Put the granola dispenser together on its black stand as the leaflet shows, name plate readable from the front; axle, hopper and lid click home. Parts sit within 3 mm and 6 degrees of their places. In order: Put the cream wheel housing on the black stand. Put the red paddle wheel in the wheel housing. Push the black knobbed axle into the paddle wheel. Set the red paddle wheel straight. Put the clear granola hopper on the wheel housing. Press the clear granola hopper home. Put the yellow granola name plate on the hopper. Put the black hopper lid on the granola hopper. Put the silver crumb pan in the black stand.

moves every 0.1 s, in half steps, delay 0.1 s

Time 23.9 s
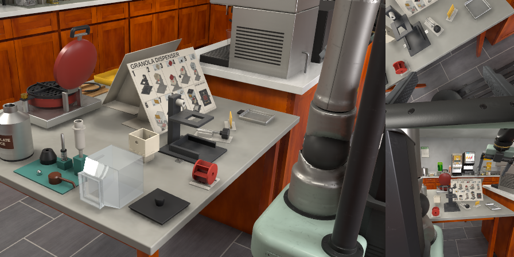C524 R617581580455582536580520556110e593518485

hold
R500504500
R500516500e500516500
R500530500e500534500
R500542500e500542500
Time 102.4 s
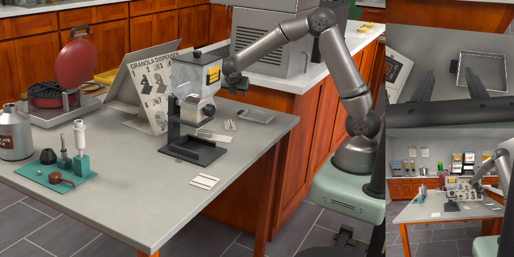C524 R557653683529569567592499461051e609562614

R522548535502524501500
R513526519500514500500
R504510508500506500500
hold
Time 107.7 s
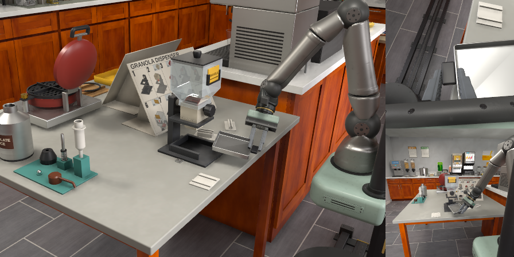C524 R560666575473574439406492532025e628551601

R483516469482520492500
R492508485491512495500
hold
hold
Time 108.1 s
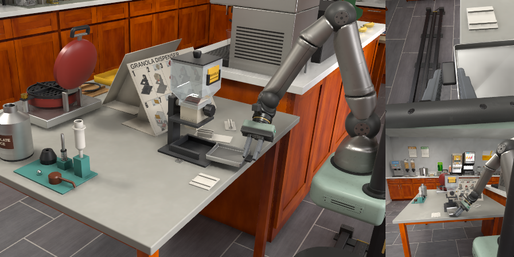C524 R557669570469569434410502544025e624552602

hold
R494512504501500503500
R489524507503500505500
R487518506
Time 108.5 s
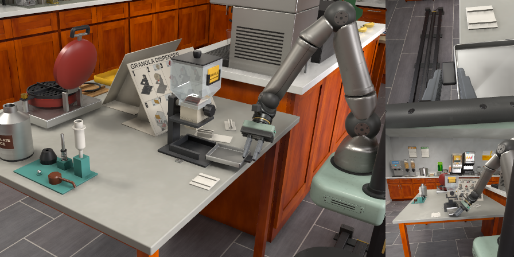C524 R556671570468569435410501544025e621553604

R489506507
R489502509
R488500511
R494500513
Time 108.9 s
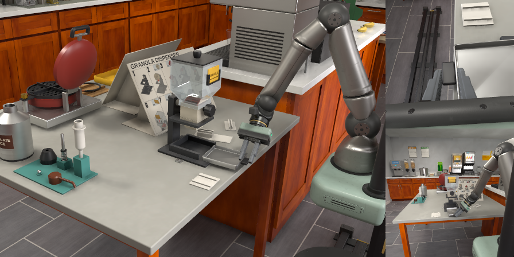C524 R553672572467569435410499544025e619554605

R498500512
R492500506500506500500
R479500499500512500500
R466500499500514500500
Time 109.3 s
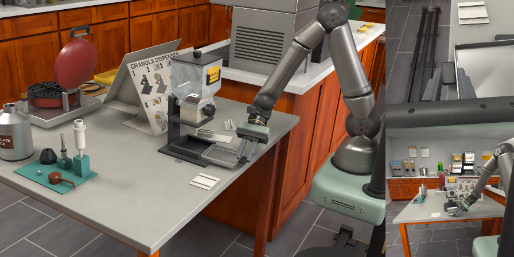C524 R551672573466569436411499546025e618555605

R456500506500512500500
R450500517
R448500529
R447500533
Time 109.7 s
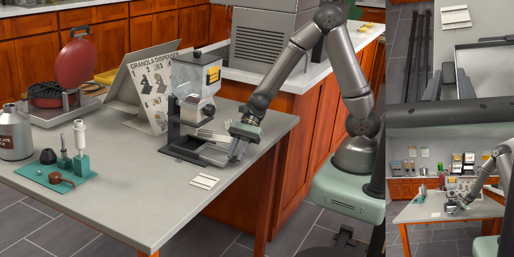C524 R542672576462569438415500552025e614557607

R445502532
R445502532501500503500
R449502532
R463502522
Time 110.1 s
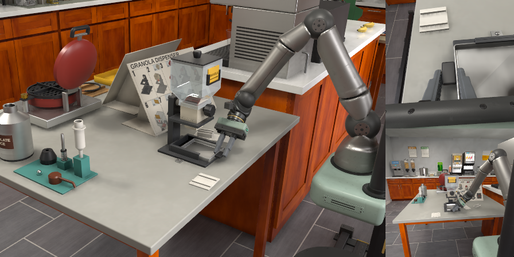C524 R530672583461569438415499552025e607561610

R480502510
R492502504
hold
hold
